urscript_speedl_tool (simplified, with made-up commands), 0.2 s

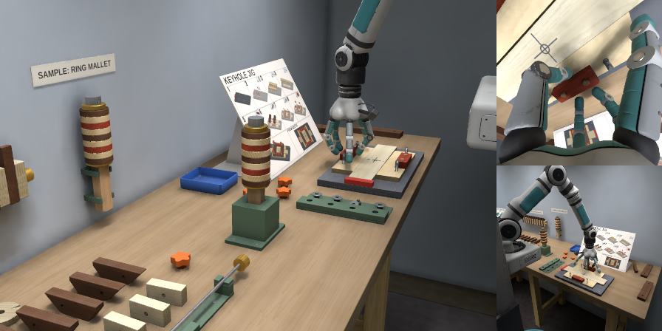R 274 415 1362, 1 100 0, -90 1 44, 47, tips 0 -32 146, 101 -33 139, 18 25 146, -19 26 146, -99 -32 139. Base. Camera 1309, 0 32 95, 100 1 0

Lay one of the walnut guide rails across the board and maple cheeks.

speedl(in_tool([-0.001, -0.004, -0.111, 0.00, 0.00, 0.00]), a=5)
rq_move(177)
set_thumb([0.000, 0.000, 0.000])
set_index([0.019, -0.008, -0.013])
set_middle([0.000, 0.000, 0.000])
set_ring([0.000, 0.000, 0.000])
set_little([-0.030, -0.009, -0.027])
set_base([0.000, 0.000, 0.00])
